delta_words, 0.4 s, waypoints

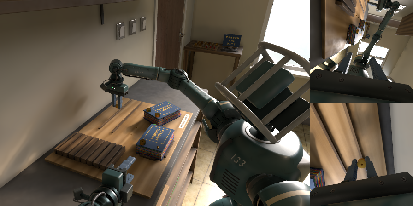R -173 567 1037, -1 100 1, -91 -1 42, 22. L -54 487 500, 34 17 93, 6 -99 16, 50. Base. Camera 625, 2 47 88, 100 -4 0

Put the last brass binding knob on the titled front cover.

R right 78 up 21 near 128 ccw 24 tipright 1 close 6 L right 0 B500500500
